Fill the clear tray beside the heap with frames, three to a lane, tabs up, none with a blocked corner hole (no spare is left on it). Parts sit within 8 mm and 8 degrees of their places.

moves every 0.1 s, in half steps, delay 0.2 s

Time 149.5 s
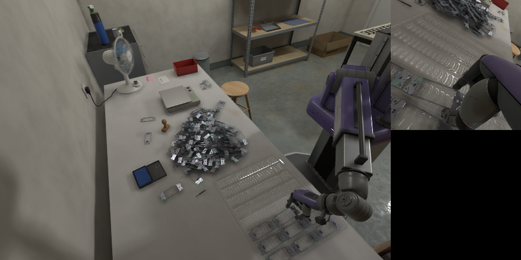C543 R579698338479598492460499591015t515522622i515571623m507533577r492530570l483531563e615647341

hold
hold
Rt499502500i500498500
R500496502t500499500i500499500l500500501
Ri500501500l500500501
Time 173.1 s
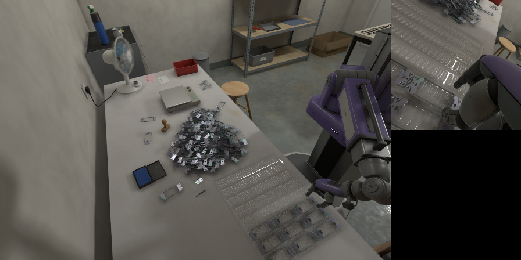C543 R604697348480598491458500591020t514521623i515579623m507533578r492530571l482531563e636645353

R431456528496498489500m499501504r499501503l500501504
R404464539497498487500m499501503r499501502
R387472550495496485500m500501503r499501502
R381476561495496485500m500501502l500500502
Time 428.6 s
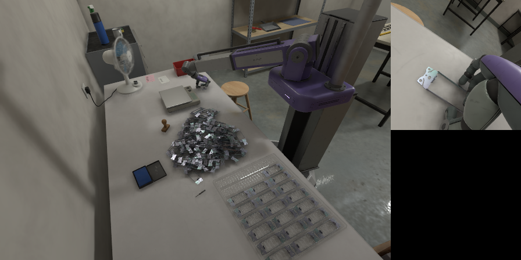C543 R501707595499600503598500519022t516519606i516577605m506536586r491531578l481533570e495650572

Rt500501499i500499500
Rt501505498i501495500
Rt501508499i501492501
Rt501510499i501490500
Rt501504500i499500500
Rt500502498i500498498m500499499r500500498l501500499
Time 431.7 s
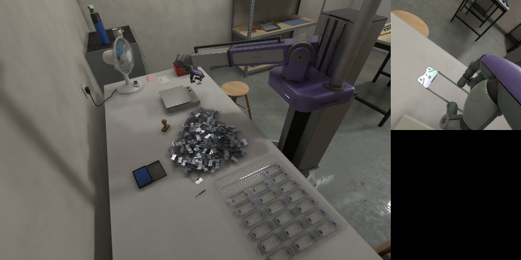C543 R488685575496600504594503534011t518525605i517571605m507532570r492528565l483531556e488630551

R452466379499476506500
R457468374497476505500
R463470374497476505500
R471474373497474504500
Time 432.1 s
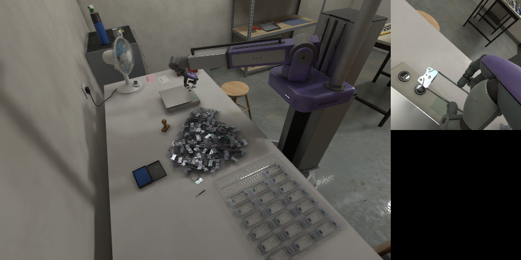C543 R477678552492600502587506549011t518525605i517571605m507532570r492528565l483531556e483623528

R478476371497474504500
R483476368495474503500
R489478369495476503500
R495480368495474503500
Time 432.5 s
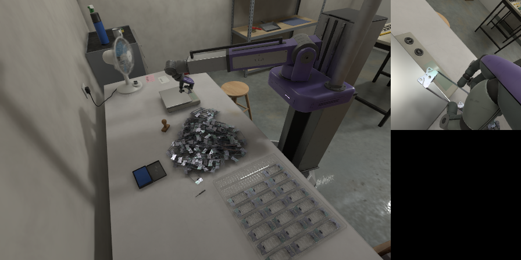C543 R472674527489599499577509563011t518525605i517571605m507532570r492528565l483531556e483619505

R501484369498474502500
R508484367496474501500
R515486368496474501500
R523488370496474501500
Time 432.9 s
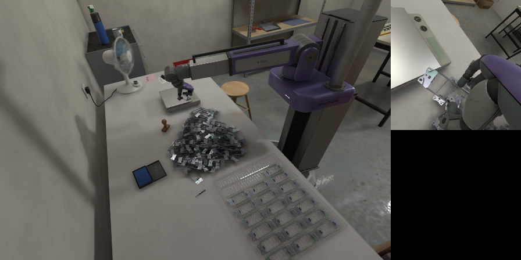C543 R471670501489599496565510575011t518525605i517571605m507532570r492528565l483531556e487616482

R530492369496474499500
R535494372496474499500
R543496374496472497500
R549498375496472497500
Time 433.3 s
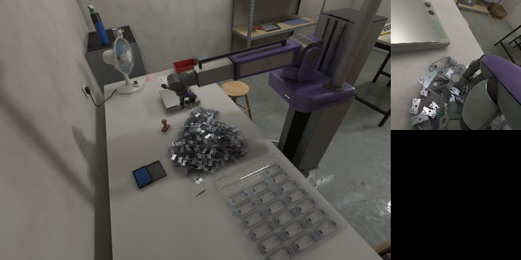C543 R476669476490599492551512585011t518525605i517571605m507532570r492528565l483531556e495614460

R556502379496472497500
R562504382497472495500
R569506388497472495500
R574508389497472495500
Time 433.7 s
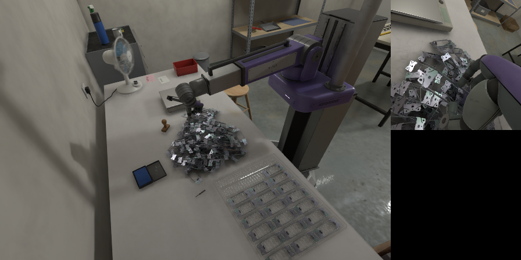C543 R486669452493599490535512593011t518525605i517571605m507532570r492528565l483531556e507614440

R581512395497472493500
R586514402499472494500
R593518407500472492500
R598520412500472492500
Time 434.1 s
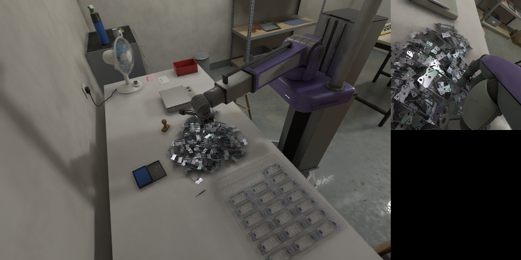C543 R501671431499599489517511598011t518525605i517571605m507532570r492528565l483531556e522616423

R603524419502472492500
R605526426502470492500t499510496i502489495
R610530435504470491500
R614532442504470489500
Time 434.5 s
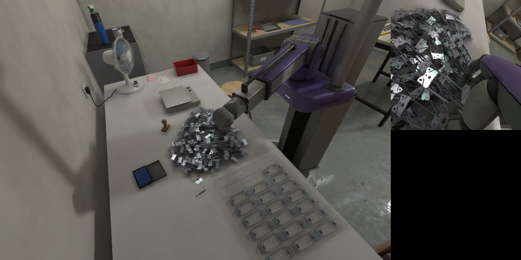C543 R521676414505599491499509600011t518525605i517571605m507532570r492528565l483531556e540620409

R619536451506472489500
R620538462506472489500
R624542473508472489500
R624544483511470488500
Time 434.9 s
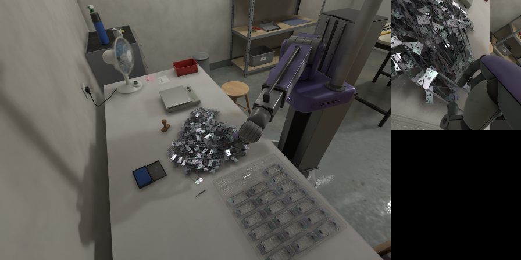C543 R544683404512599497480506598011t517526604i517571605m507532570r492528565l483531556e560626400

R618546492511472488500
R608544500511474488500
R587536506508480491500
R560524506508486493500
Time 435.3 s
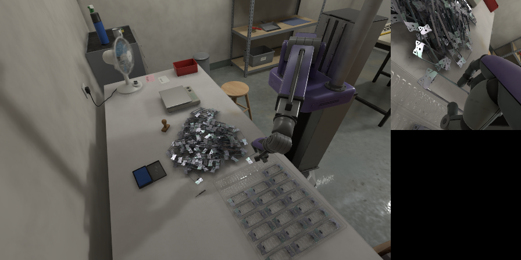C543 R567692402518598507462500592011t517526604i517571605m507532570r492528565l483531556e581635396

R530512504
hold
hold
hold
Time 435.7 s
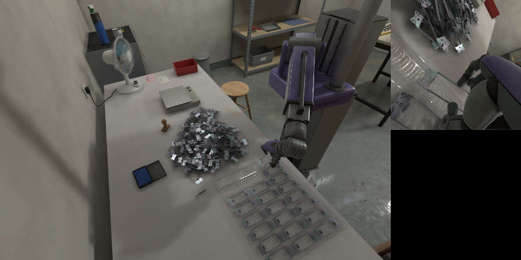C543 R575695402520597512456498590011t517526604i517571605m507532570r492528565l483531556e588638396

hold
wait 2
R499500504
hold
hold
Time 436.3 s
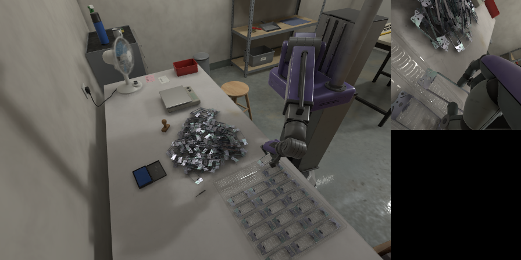C543 R575695402521597512456499590011t517526604i517571605m507532570r492528565l483531556e588638396

hold
R495486493496500501500
R493476486494500501500
R495480487
R497492495
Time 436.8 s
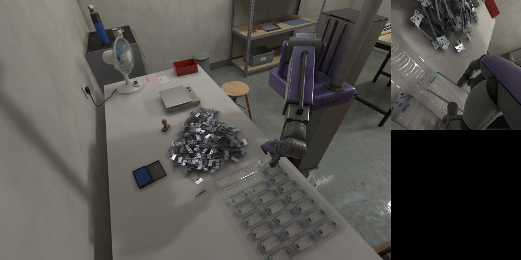C543 R574694402520597510456500590011t517526604i517571605m507532570r492528565l483531556e588636396

R502508509502500500500
R505518517504500499500
R505516517
R502508509
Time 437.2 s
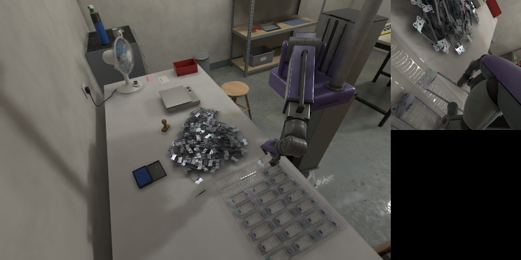C543 R574693401520597510456500590011t517526604i517571605m507532570r492528565l483531556e588637396

hold
hold
Rt501510497
R498502502502500500500
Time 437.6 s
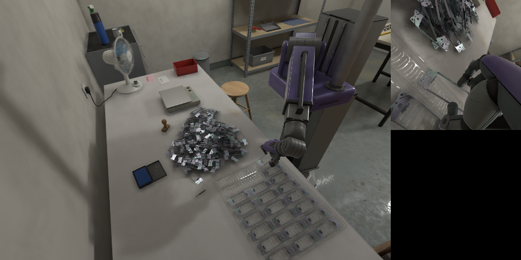C543 R575695403521597511456499590011t517526604i517571605m507532570r492528565l483531556e588638397

R498512502
R498524502502502500500
R498532502
R498530502
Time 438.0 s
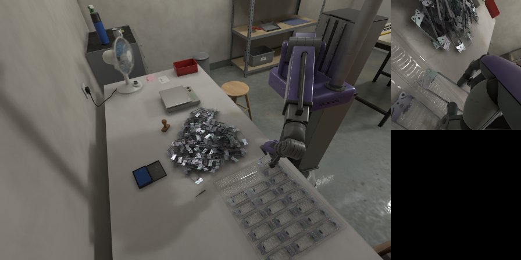C543 R574698403521597512456498590011t517525605i517571605m507532570r492528565l483531556e588640396

R500522502
R502512502
hold
hold
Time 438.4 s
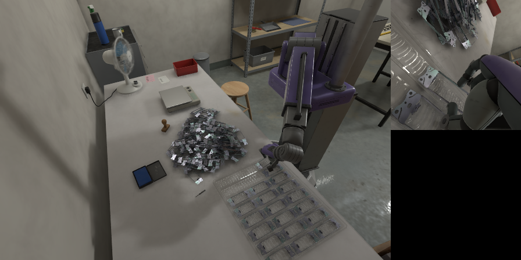C543 R574702403521597512457498590011t518525605i517571605m507532570r492528565l483531556e587644396

hold
R500498502t500505498i501494498r500500499
Rt500501500i500500501r500500501
R500496502t500499500i500501500r499500500
Rr500500499
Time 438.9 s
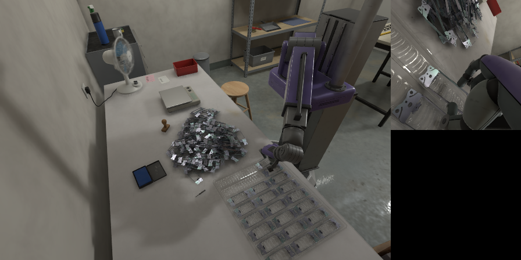C543 R574702403521597512457498590012t518525605i517571605m507532570r492528565l483531556e587644396

R500494502t500498500i500502499r500500499
R500494502t499495501i499505500m500501508r500501504l500500502
R500486502t499495501m500502509r500501506l499500508
R498474502500500498500m500502509l499500507
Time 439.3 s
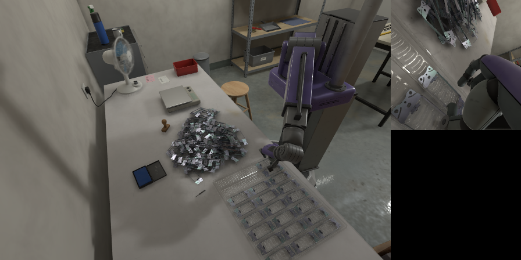C543 R574702403521597512457498590015t517523605i517573605m507533572r492528566l483531557e587644396

R484454499496496491500m499503508l499501509
R464442496490488481500m499502507r500501503
R431436496478476467500m500501506r499501503l500501505
R404440498468466457500m500501502r499501503
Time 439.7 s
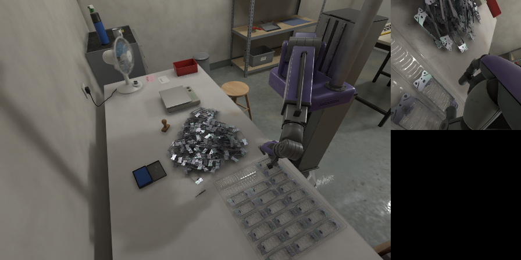C543 R572694402526596510454503589021t517520606i516576605m506536583r492530573l482531566e584637397

R381444510461456453500m500501502r499501503l501501502
R374452525458450454500r500501503l501501502
R374458543459448463500m500500501l501501502
R378462556460446469500
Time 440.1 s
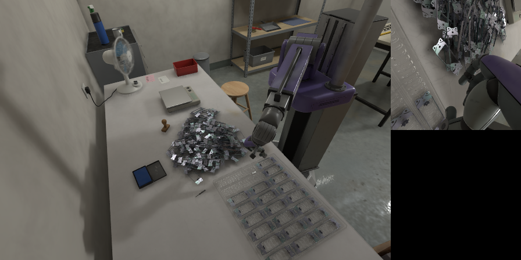C543 R552683403552585499439538570022t517519606i516576605m506536587r491531577l482532569e560624407

R385468570461446480500
R391474581462448486500
R397478591463448492500
R402482598466450497500
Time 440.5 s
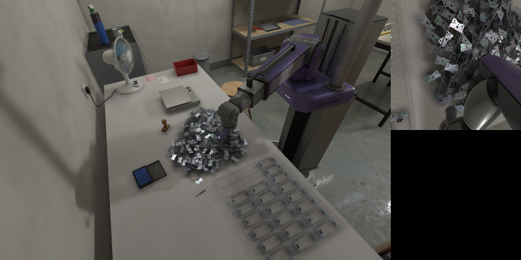C543 R530676416566575499429563533022t517519606i516576605m506536587r491531578l482532570e537617426

R411484602469452502500
R416488609472452506500
R423492613476454509500
R428496618477456513500
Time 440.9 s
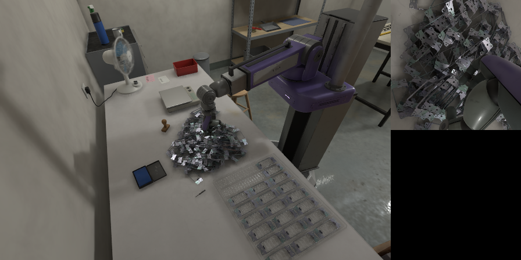C543 R512673435566575505425566494022t517519606i516576605m506536587r491531578l482532570e523615448

R436498619480458516500
R440500622482458519500
R445502623486458519500
R451504627488460520500
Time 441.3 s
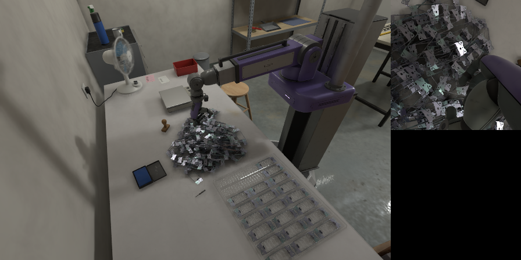C543 R499673458556582511426556464022t517519606i516576605m506536587r491531578l482532570e515614471

R459506628491462523500
R464510631493462525500
R471512627497464524500
R475512619499468522500
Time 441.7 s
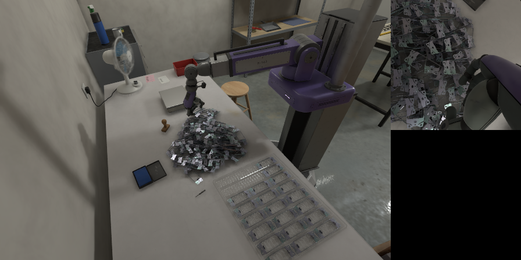C543 R490675482540590517431542442022t517519606i516576605m506536587r491531578l482532570e512616493

R483508592500476518500
R488506565499482514500
R495504532
hold
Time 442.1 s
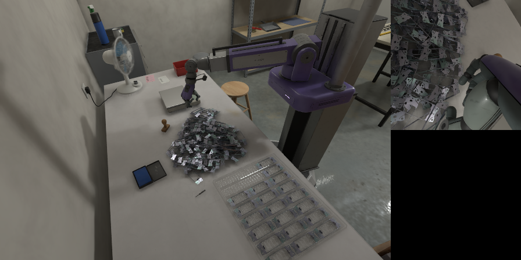C543 R485677501525594522437533429022t517519606i516576605m506536587r491531578l482532570e512618509

R502498500502500500500
R502498500
hold
hold
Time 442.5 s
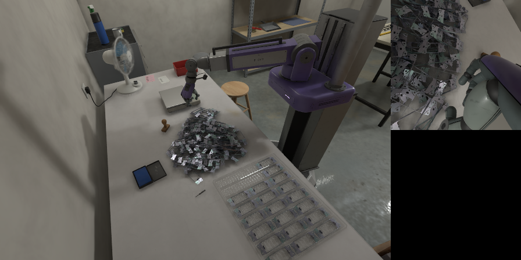C543 R485677503524594523438533429022t517519606i516576605m506536587r491531578l482532570e512618510

hold
R502498498
hold
hold
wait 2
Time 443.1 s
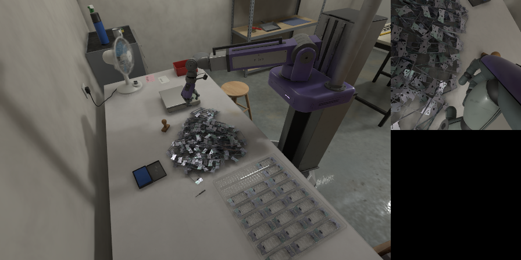C543 R485677503524594523438533429022t517519606i516576605m506536587r491531578l482532570e512618510

Rt500498503i499504505
Rt501491510i498512512
Rt501481514i499521513
Rt499475512i500522508
Rt498480506i501514502
hold
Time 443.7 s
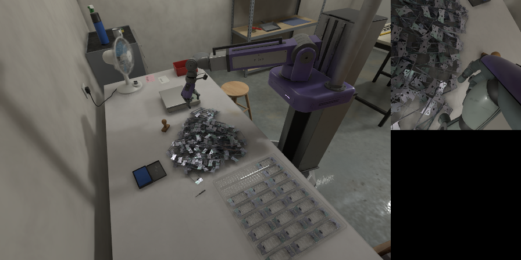C543 R485677503524594523438533429050t517502620i515597619m506536587r491531578l482532570e512618510

hold
Ri500501500
Rt500503500i500499500
R500496500498500502500t500506500i500496501
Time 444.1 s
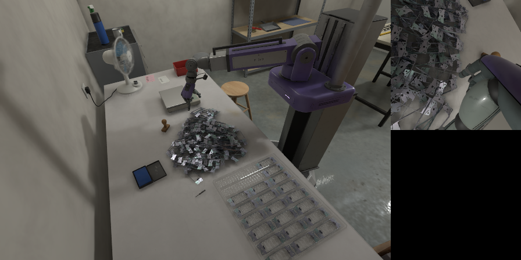C543 R485677503524594523438533429064t515491622i515603619m506536587r491531578l482532570e512618510

R498492498494500501500t500509500i500493502
R497488495489502502500t500510500i500491503
R495484493487502503500t500511500
R496486491483502503500t500511500i500494501
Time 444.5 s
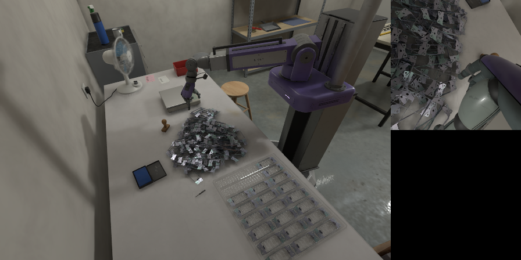C543 R485676502523595519437530428052t516500622i516596621m506536587r491531578l482532570e512617511

R498492489482502500500t499510500i499494501
R502500488480502500500t499508500i499492501
R507506487482502498500t500506500i500492501
R511512488482504496500t500504500i500491501
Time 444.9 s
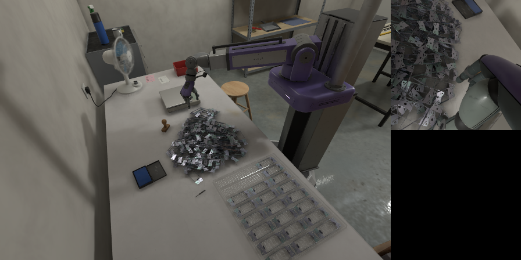C543 R484675499522597508436521426035t515512622i515588622m506536587r491531578l482532570e512618514

R513518488482504496500t500504500i500490500
R514522491483502494500t500504500i500489500
R514524491485502495500t500505500
R516526491485502495500t500506500i500498500
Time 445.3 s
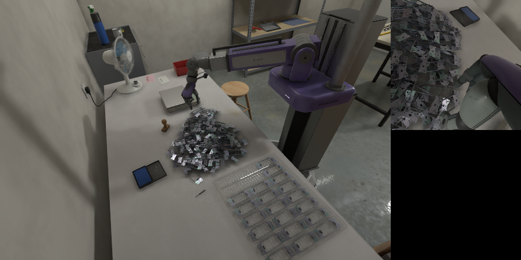C543 R486678497525597496435514425024t515517622i515576623m506536587r491531578l482532570e514622517

R516526491487502495500t500497500i500499500
R518526492489502494500t500500499i500494499m500500499r500500499l501500500
R516524491489502494500t500500499i500499500m500501500l500500501
R516524491489502494500t500501500m499500500
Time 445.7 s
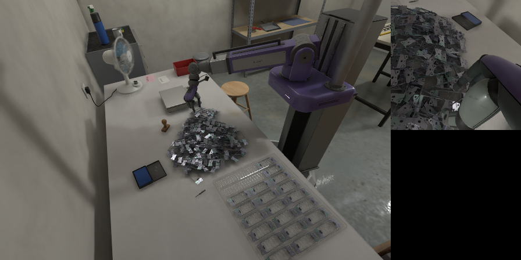C543 R489683495528595487435510425020t515519622i515571623m506536587r492531578l482532570e515629519

R516522493491502496500t501507499i501495500m500499499r500499498l500500499
R513516495495502497500t501514497i502486498m500498496r500499496l502499497
R509512498496500497500t500500501i500501500m500500501r499500500l501501501
R504506499t499498501i499505500m500501502r500500501l500501502
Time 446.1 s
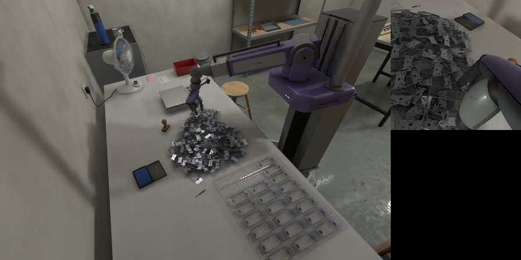C543 R492687493531593481434507425009t516526621i516565622m506535585r492531577l482532569e516634519

R502502500498500500500t499495502i498509501l500501502
R502498500
hold
Ri500501500
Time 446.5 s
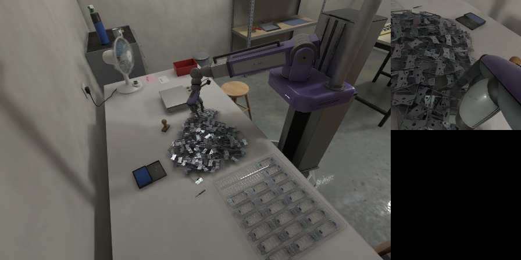C543 R493688493532593480434507425015t515524622i515571623m506536587r492531578l482532570e516635520

Rt500498500i500502500
Rt500494500i500506500
hold
hold
hold
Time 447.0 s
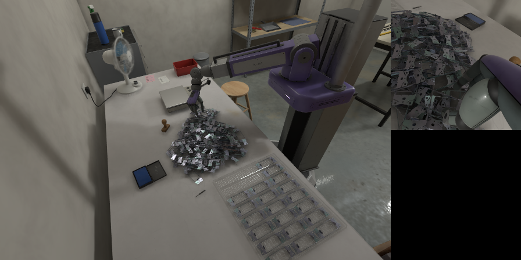C543 R493688493532593480434507425022t515519622i515576623m506537587r492531578l482532570e516635520

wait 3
R500502500
R500510502
R499520504
R499532506
R499534506
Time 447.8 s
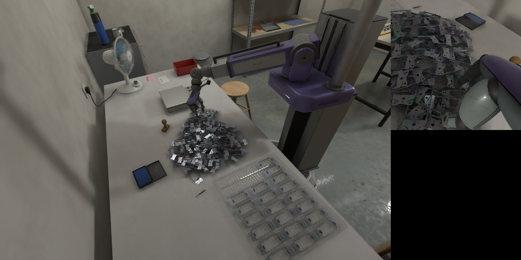C543 R493689493532593480434507425024t515518622i515577623m506537587r492531578l482532570e516636520

R499528506
R499516504
hold
hold
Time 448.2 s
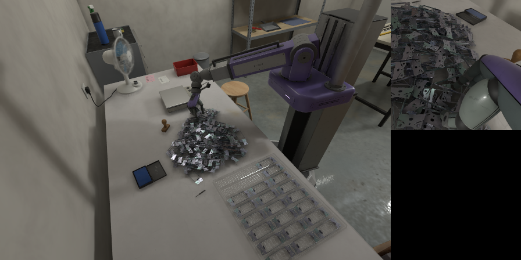C543 R492695494532593480434507425024t515518622i515577623m506537587r492531578l482532570e515641521

hold
Rt500503500i500497500
Rt500507500i500494500
Rt500506500i500494500
Rt500505500i500493500
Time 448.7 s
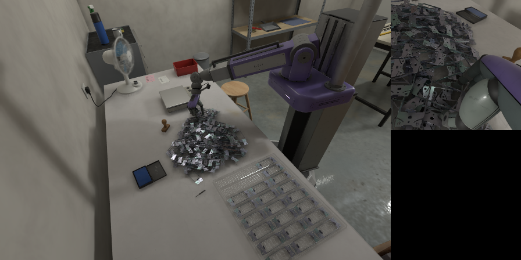C543 R492696494532593480434507425020t515521622i515574623m506537587r492531578l482532570e515641521

Rt500502499i500495499
Rt501507498i501491499m500499497r500500498l501500499
Rt501512496i502487498m500498496r500499496l502499496
Rt501513497m500498496
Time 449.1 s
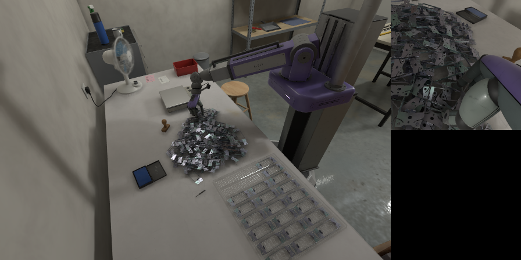C543 R492696494532593480434507425017t515522622i515571623m506536587r492531578l482532570e515641521

Rt501514497i502486498m500498496r500499496l502499496
Rm500498496r500499496l501499496
Rm500498496r500499496l501499496
Rm500499496r500499496l501499496
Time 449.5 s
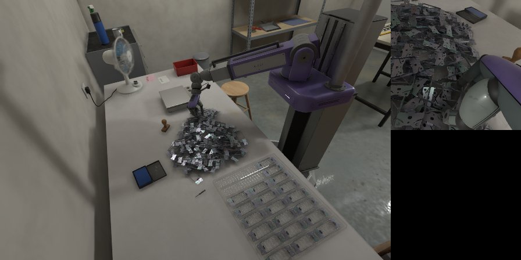C543 R492696494532593480434507425015t515523622i515571623m506534581r492530573l483531565e515641521

Rm501499496r500499496l501500497
Rm501499496r500499496l501500497
R502492500t501520494i502480496m500499496r500499496
R502482498502500502500t502523493i503477495m500499496r500499496
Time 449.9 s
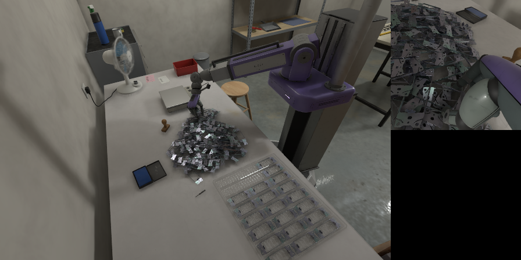C543 R492696494532593480434507425014t515523622i515571623m507532577r492529569l484530560e515641521

R500466500510500510500t502524493i503476495m500500496r500500496l500501499
R498450502522498523500
R495434505529496535500m500500497l500501499
R494422507533496538500
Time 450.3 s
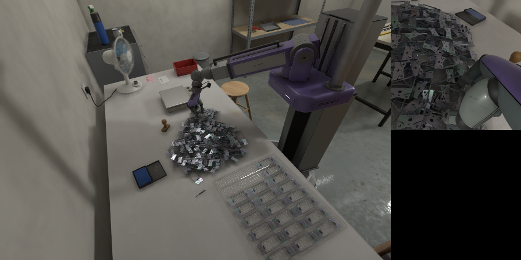C543 R492691494526596486434507426013t515523622i515570623m507532572r492528566l483530557e518635518

R494424507526498530500m500500498r500500497
R497434504515498517500
R500456502
R500478502502500502500
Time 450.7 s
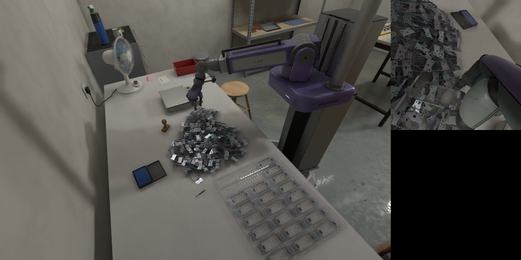C543 R490677496507600503434507425013t515522622i515569623m507532570r492528564l483531556e527621512

hold
hold
R485490495506500499500t502522494i503481496r499501499
R466478487514502501500t502518495i502485497
